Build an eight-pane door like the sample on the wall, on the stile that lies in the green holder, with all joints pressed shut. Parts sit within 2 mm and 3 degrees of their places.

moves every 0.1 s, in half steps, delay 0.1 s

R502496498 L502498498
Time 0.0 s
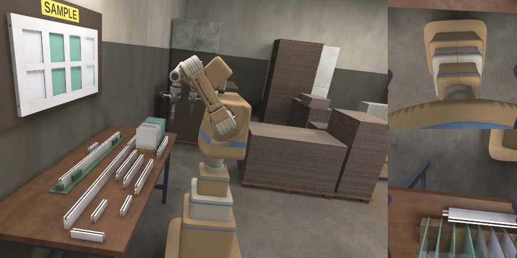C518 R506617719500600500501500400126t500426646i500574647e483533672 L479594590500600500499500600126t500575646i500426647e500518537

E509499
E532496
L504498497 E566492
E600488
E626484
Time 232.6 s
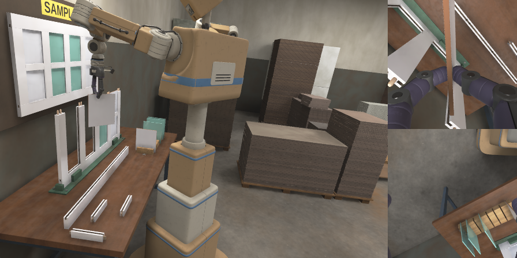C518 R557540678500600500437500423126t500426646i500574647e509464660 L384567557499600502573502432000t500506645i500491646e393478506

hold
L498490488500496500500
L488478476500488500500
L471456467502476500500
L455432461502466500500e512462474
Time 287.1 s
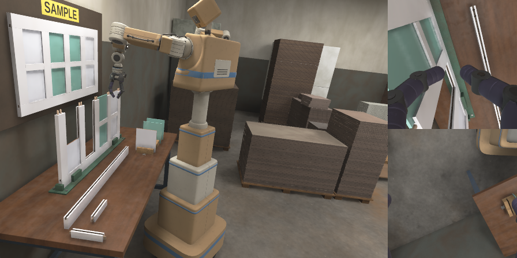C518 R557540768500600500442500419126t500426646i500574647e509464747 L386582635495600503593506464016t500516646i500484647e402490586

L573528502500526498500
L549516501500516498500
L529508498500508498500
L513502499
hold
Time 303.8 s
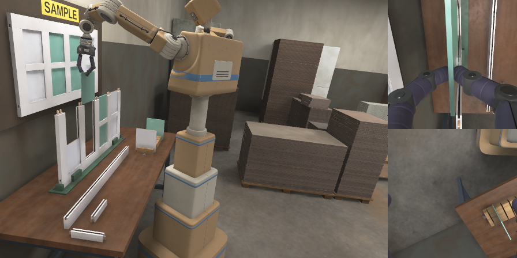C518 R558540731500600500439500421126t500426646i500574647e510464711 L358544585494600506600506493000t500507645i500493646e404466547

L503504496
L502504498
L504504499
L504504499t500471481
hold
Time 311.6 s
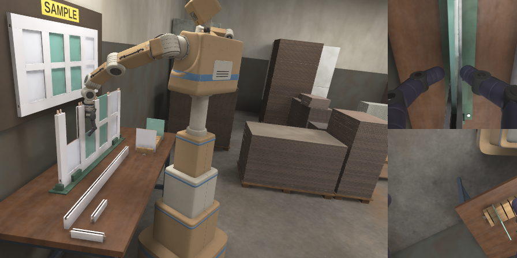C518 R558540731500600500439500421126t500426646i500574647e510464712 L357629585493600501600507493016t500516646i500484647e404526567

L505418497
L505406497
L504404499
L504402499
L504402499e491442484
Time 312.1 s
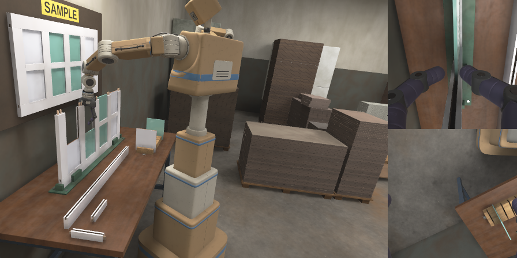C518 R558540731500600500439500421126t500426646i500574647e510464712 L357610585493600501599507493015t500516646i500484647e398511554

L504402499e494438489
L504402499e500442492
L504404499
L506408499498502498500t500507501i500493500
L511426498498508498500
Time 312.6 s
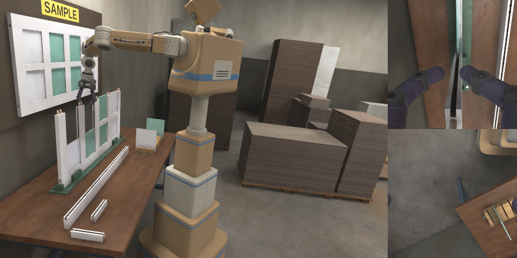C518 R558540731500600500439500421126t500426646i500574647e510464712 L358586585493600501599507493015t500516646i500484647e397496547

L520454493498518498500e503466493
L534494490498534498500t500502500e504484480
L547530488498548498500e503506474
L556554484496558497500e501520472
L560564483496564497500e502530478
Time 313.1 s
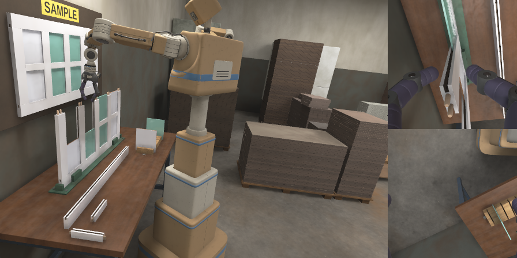C518 R558540731500600500439500421126t500426646i500574647e510464712 L363579583494600501595506471029t500523646i500477647e398491542

L562566485498566498500
L562568483498566498500
L562566485498566498500
L562568483498566498500
L562566483498566498500
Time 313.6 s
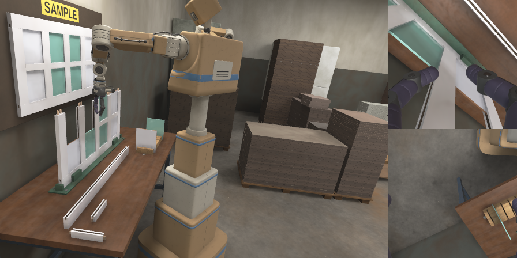C518 R558540731500600500439500421126t500426646i500574647e510464711 L379597579497600501563503423029t500523646i500477647e399498536

L560564485498564498500
L560564485498564498500
L556558486498558498500
L541540489498542498500
L528526493500528500500
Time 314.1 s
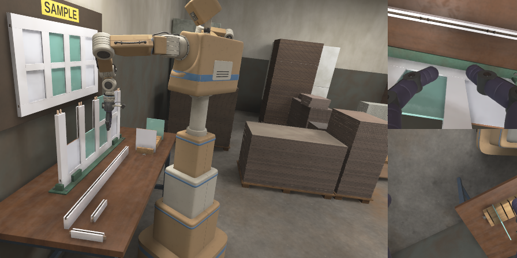C518 R558540731500600500439500421126t500426646i500574647e510464711 L393614575499600500512500401029t500523646i500477647e399506536

L513510496
L504500499500504500500
hold
hold
hold
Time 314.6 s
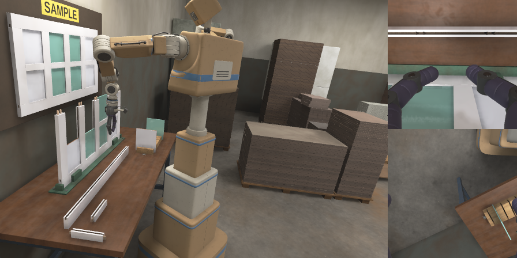C518 R558540731500600500439500421126t500426646i500574647e510464711 L396618575500600500499500400029t500523646i500477647e400508536

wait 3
B500501500
B497504500
B493510500
B489516501
L501498494 B485523501
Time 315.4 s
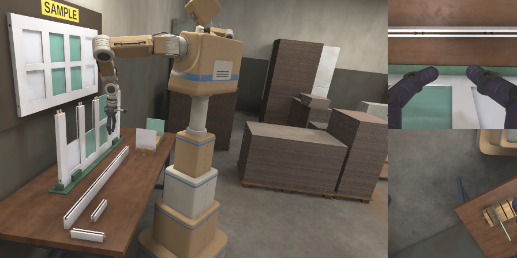C518 R558540729500600500439500421126t500426646i500574647e510464709 L396618573500600499499499400029t500523646i500477647e399508534

B482528501
B478535501
B474539502
B472543502
B470546502
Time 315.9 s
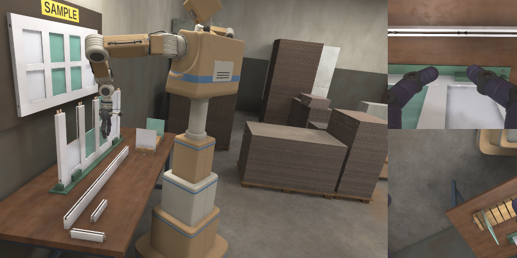C518 R556540711500600500439500420126t500426646i500574647e508464691 L395618554500600500499500400029t500523646i500477647e398508515

B469548502
B467550502
B468549502
B468549502
B469547502
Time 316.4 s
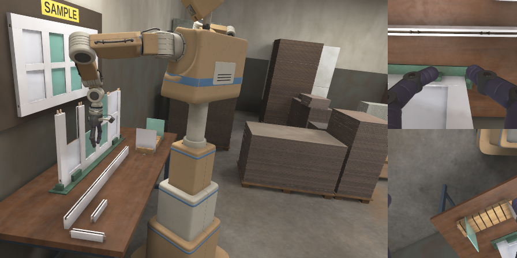C518 R553540681500600500440500420126t500426646i500574647e505464661 L393618523500600500500500400029t500523646i500477647e397508485

B469546502
B472542502
B475539502
B478534502
B481528501
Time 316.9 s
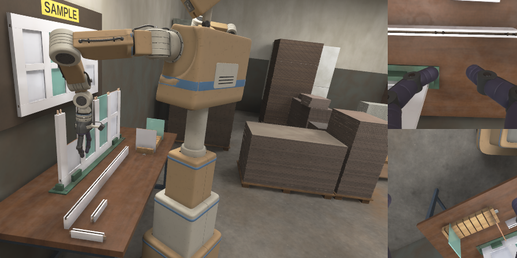C518 R550540653500600500441500420126t500426646i500574647e503464634 L392618495500600500501500400029t500523646i500477647e396508457

B485523501
B490516501
B494510500
hold
hold
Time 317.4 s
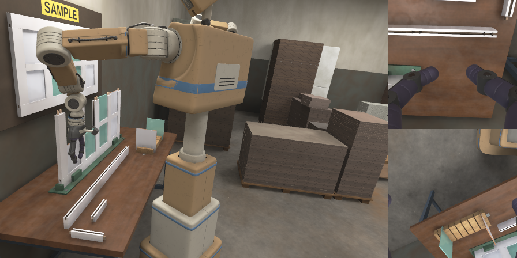C518 R549540641500600500441500419126t500426646i500574647e502464621 L391618482500600500501500400029t500523646i500477647e395508444

hold
hold
hold
hold
hold
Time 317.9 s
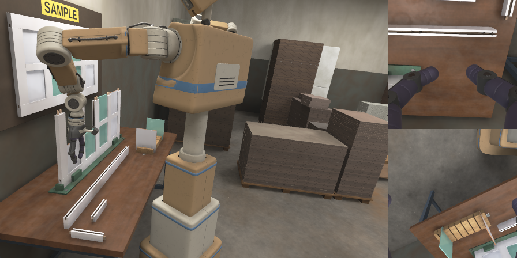C518 R549540641500600500441500419126t500426646i500574647e502464621 L391618482500600500501500400029t500523646i500477647e395508444

hold
L508504489
L517514475500502500500
L533530450500504500500e517524459
L543546429500506500500
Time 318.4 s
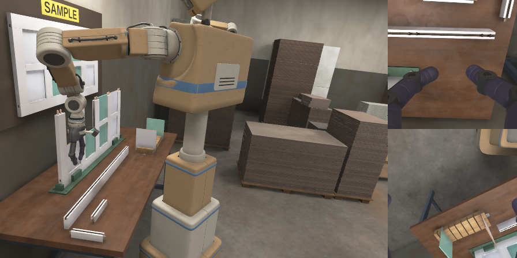C518 R549540641500600500441500419126t500426646i500574647e502464621 L393619480500600500501500400029t500523646i500477647e396509442

L553562411500508500500
L555572405502508500500e536538444
L550584408502506500500
L540592414502506500500e534554472
L529592428502506502500
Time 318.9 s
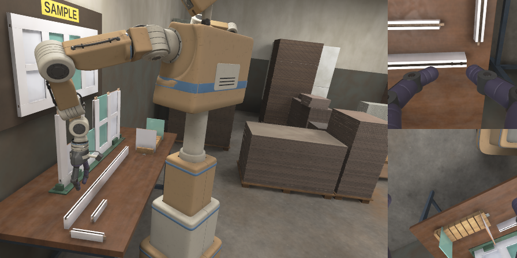C518 R549540641500600500441500419126t500426646i500574647e502464621 L405637458501600500495500400029t500523646i500477647e403519429

L523586437500506502500
L515564458
L509536475
L504514489
L505504497
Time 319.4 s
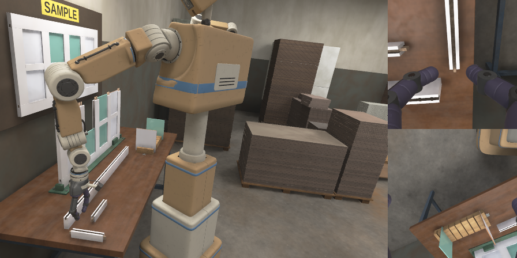C518 R549540641500600500441500419126t500426646i500574647e502464621 L410656445500600500491500400029t500523646i500477647e409531429

hold
hold
L502508500
L502526500
L502550500500498500500
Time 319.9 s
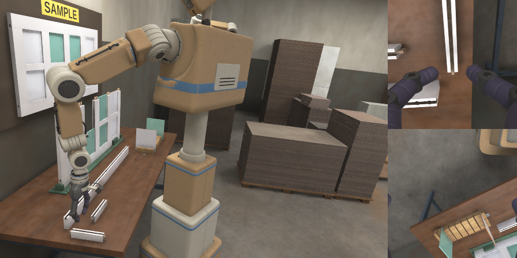C518 R549540641500600500441500419126t500426646i500574647e502464621 L410657444500600500491500400029t500523646i500477647e409533430

L502568500
L502570500
L504560501
L502544500
L502528500
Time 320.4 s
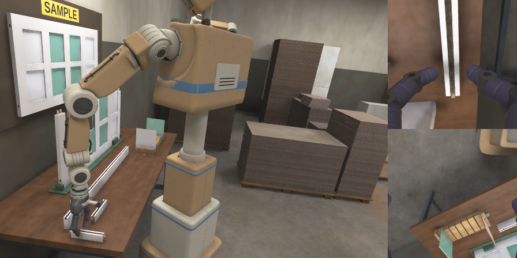C518 R549540641500600500441500419126t500426646i500574647e502464621 L410674444501600500492500400029t500523646i500477647e417548440

L502514500
hold
hold
Lt500494500i500505500
hold
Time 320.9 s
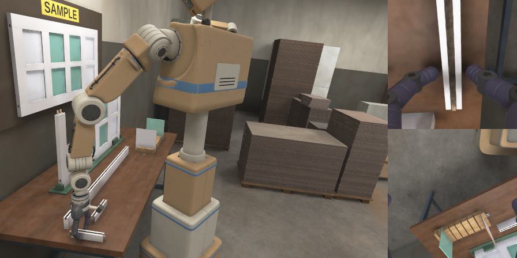C518 R549540641500600500441500419126t500426646i500574647e502464621 L410678444500600500492500400029t500523646i500477647e420552443

Lt500494500i500505500
Lt500494500i500505500
Lt500495500i500505500
Lt500497500i500505500
Lt500488494i500518492
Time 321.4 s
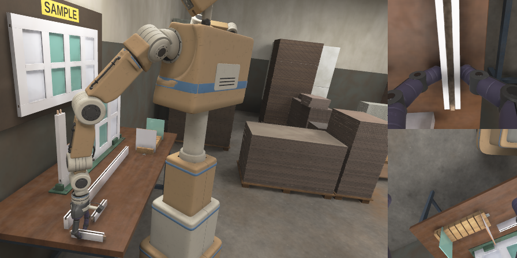C518 R549540641500600500441500419126t500426646i500574647e502464621 L410678444500600500492500400015t500515647i500483647e420552443

Lt500476487i500534480
Lt500468480i500545468
Li500544469
Lt500469481
hold
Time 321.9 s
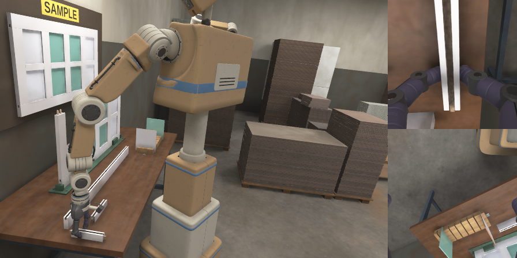C518 R549540641500600500441500419126t500426646i500574647e502464621 L410678444500600500492500400011t500512645i500485646e420552443

hold
L502484500
L502468500
L500446498e459446469
L500426498e453430460
L502412500e459420453
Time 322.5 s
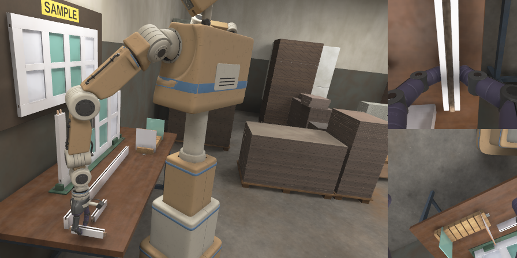C518 R549540641500600500441500419126t500426646i500574647e502464621 L410672444500600500492499400011t500512645i500485646e415546439

L499406504502504498500e467418452
L491398512502520498500e473416453
L483396523502536498500e485424456
L475386534502550498500e490422459
L470386537500554500500
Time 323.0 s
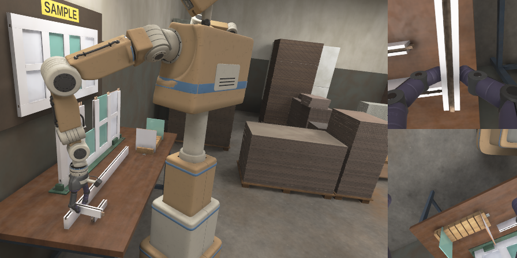C518 R549540641500600500441500419126t500426646i500574647e502464621 L408648447500600501479501402011t500512645i500485646e408525426

L472392537500552500500
L475406532500546498500
L483434523500534498500
L491460512500520500500
L497480505500510500500
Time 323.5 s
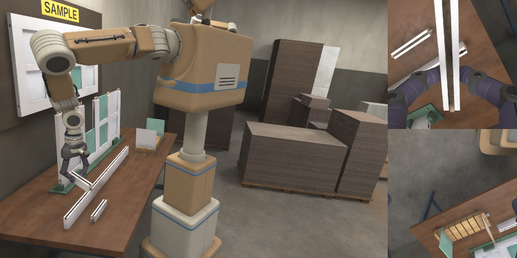C518 R549540641500600500441500419126t500426646i500574647e502464621 L401623455500600502442502419011t500512645i500485646e407511419

hold
hold
hold
B502497498
B509488493
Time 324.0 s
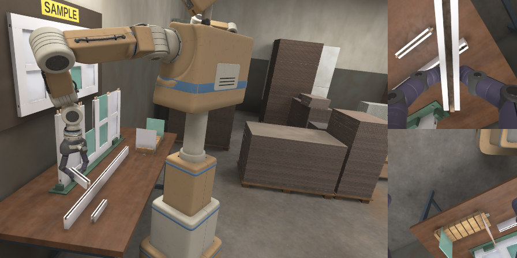C518 R549540641500600500441500419126t500426646i500574647e502464621 L401621456500600502438502421011t500512645i500485646e408510419

B518475486
B526463480
B531455476
B532454475
B530456476
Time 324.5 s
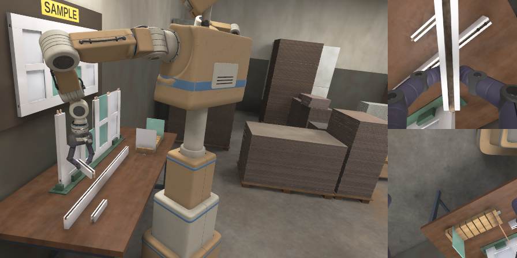C518 R557540656500600500437500423126t500426646i500574647e509464639 L398621479501600502434502425011t500512645i500485646e403510442

B525463480
B517476486
B509489493
B508491494
B516483490
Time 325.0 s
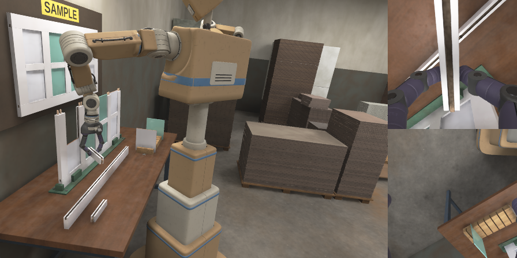C518 R566540673500600500432500427126t500426646i500574647e516464657 L397621506500600501430501429011t500512645i500485646e400509466

B525472484
B533463479
B536459477
Lt500470482i500545468 B537458477
B532463479
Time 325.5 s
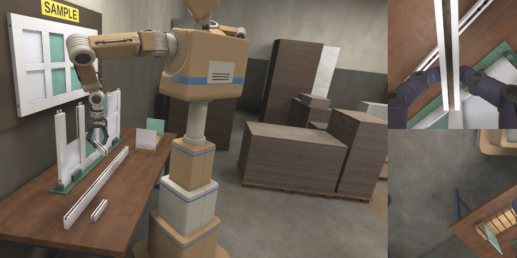C518 R573540689500600500428500431126t500426646i500574647e524464678 L395621533501600502426502433011t500512645i500485646e395510495

B525471483
B515483490
hold
hold
hold
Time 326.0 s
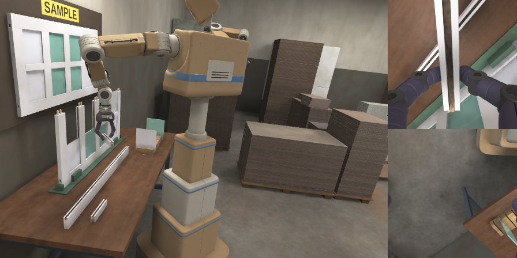C518 R581540702500600500424500434126t500426646i500574647e530464692 L395621554501600501422501437011t500512645i500485646e393509515

hold
hold
hold
hold
hold
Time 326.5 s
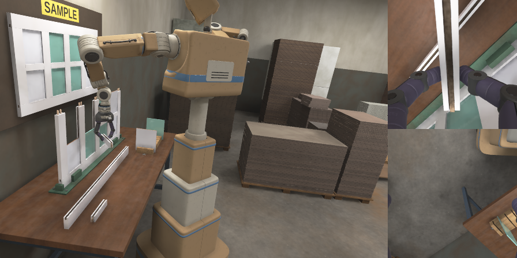C518 R580540702500600500425500434126t500426646i500574647e529464692 L394621554501600501422502437011t500512645i500485646e393510516

hold
hold
L498486508
L490474522500502500500
L481452540500504500500
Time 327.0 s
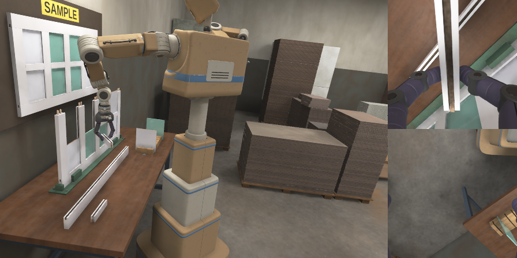C518 R580540701500600500425500434126t500426646i500574647e529464692 L394621554501600502422502437011t500512645i500485646e393509516

L471432556500506500500
L461414573498510500500
L455406581498516500500
L449398583500524500500
L447398579500532500500
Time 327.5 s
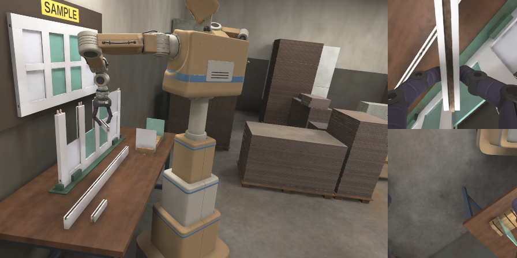C518 R580540701500600500425500434126t500426646i500574647e529464692 L385603569501600502418502443011t500512645i500485646e389505523

Re498502500 L443396577500544500500e481446578
L441398575500554498500e487426588
L437400571500558500500e495416590
L439410563500558500500e503432588
L447430553500550502500
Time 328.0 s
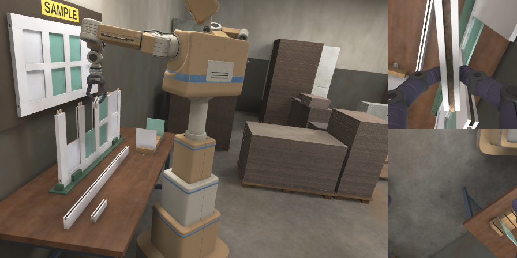C518 R580540702500600500425500434126t500426646i500574647e529464692 L370578589503600502402503480011t500512645i500485646e386490541

L457460539500538502500
L470500520500520502500
L480528508500508500500
L490538500
L498532498
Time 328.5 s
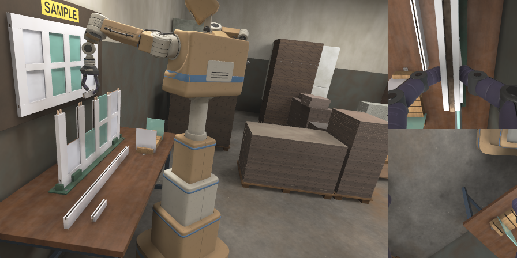C518 R580540702500600500425500434126t500426646i500574647e530464692 L359572598504600501400503508011t500512645i500485646e387485555

L502518498
hold
L504496498502500502500
hold
hold
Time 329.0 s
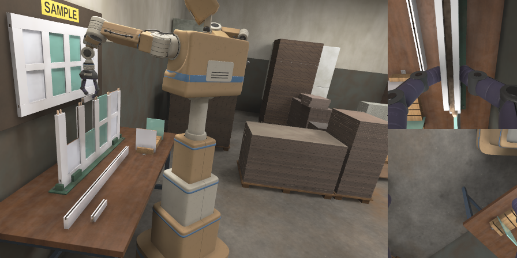C518 R580540702500600500425500434126t500426646i500574647e530464692 L359577598503600501400503508011t500512645i500485646e387488556

L502504500500500502500
L500510500
L500514498500500502500
L502512496
L504508496
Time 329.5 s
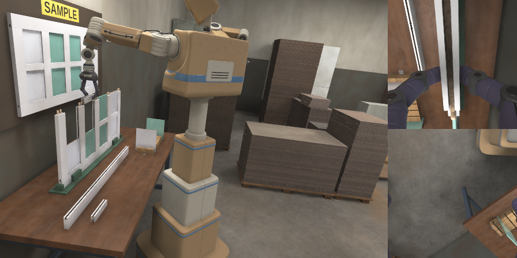C518 R580540702500600500425500434126t500426646i500574647e530464692 L358579598502600502400502508011t500512645i500485646e387489556

L504502494
L504502496496500502500
L502502500492500502500
L502502502492500500500
L504502502
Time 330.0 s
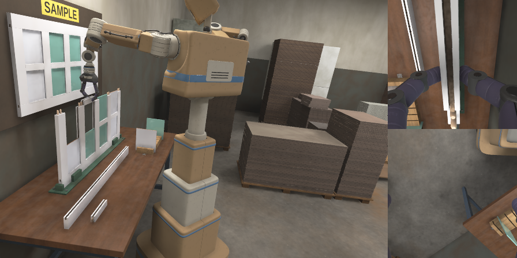C518 R580540701500600500425500434126t500426646i500574647e530464692 L358581597501600499400501508011t500512645i500485646e387490557

hold
hold
hold
hold
L502498498
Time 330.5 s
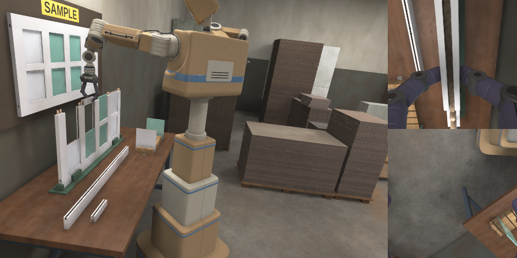C518 R580540702500600500425500434126t500426646i500574647e530464692 L358582598501600497400502508011t500512645i500485646e387491559

L504500498
L504502498
L504502498
L502502498
L502502500
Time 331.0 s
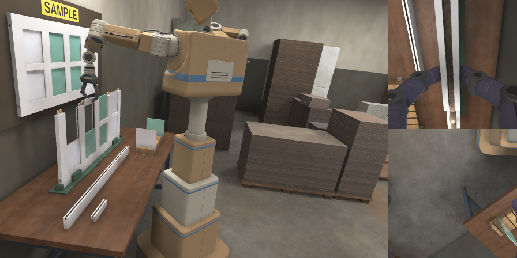C518 R580540702500600500425500434126t500426646i500574647e530464692 L358583598501600497400502508011t500512645i500485646e387491559

hold
L504498498
hold
hold
L502508498
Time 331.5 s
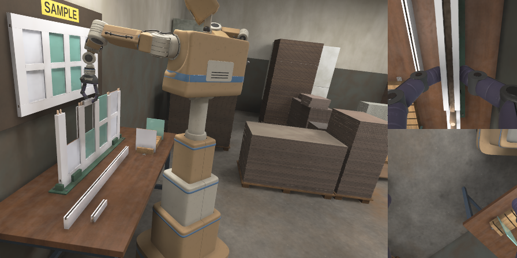C518 R580540702500600500425500434126t500426646i500574647e530464692 L358583598501600497400502508011t500512645i500485646e387492559

L502524498502498500500
L504546498
L502566498504500502500
L504582498
L502590496
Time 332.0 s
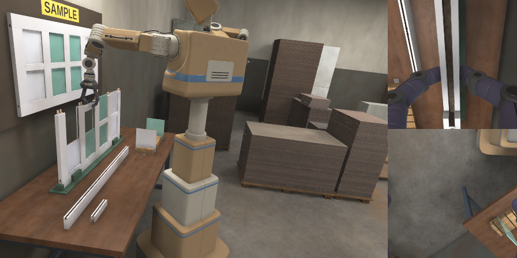C518 R580540702500600500425500434126t500426646i500574647e530464692 L358593598501600499400501507011t500512645i500485646e387497560

L502592498
L502590498
L504578500
L504560500
L504542498
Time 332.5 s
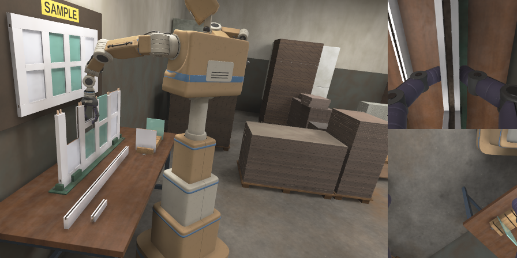C518 R580540702500600500425500434126t500426646i500574647e530464692 L358616598501600499400502508011t500512645i500485646e391514567

L502526498
L502516498t500471483i500545467
L502512498
L504510498
L504506498
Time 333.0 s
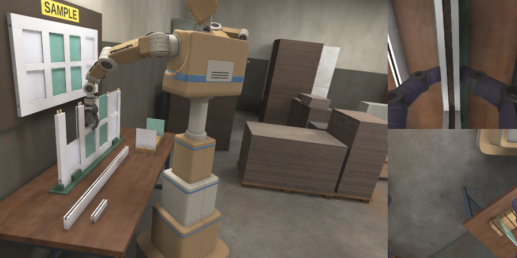C518 R580540702500600500425500434126t500426646i500574647e530464692 L358625598501600499400501508011t500513645i500485646e394521571

L504502498
hold
hold
hold
L502496498
hold
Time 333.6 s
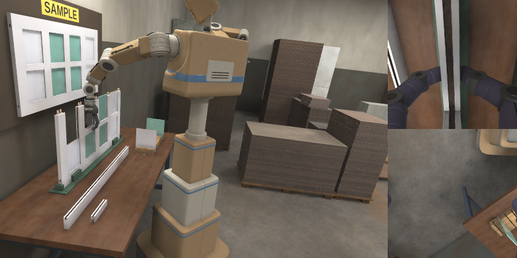C518 R580540702500600500425500434126t500426646i500574647e529464692 L358626598501600499400501508011t500513645i500485646e395522572

hold
hold
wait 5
Lt500484493i500526487
Lt500499500i500501500
Lt500502500i500498500
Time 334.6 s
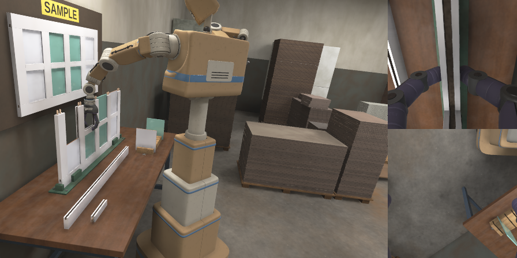C518 R580540702500600500425500434126t500426646i500574647e529464692 L358625598501600499400501508012t500513645i500485646e395522572

Lt500504500i500497500
Lt500508500i500495500
Lt500508500i500494500
Lt500505500i500496500
Li500499500
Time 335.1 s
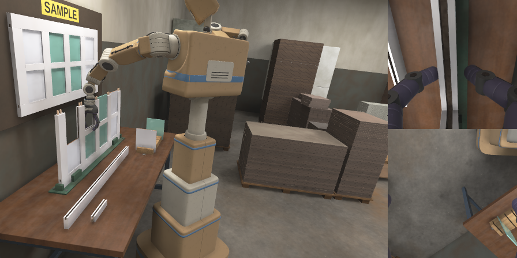C518 R580540702500600500425500434126t500426646i500574647e529464692 L358626598501600499400501508027t500522646i500478647e395522572

L504488496
L506478496
L506458496
L504434496
L504412496
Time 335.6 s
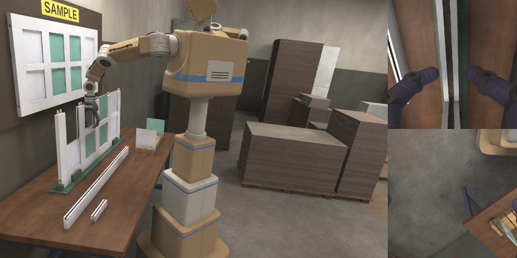C518 R580540702500600500425500434126t500426646i500574647e530464692 L358620598500600500400500508028t500522646i500478647e393518569

L504404498
L504402498
L504400496500498498500
L504402496
L504404498
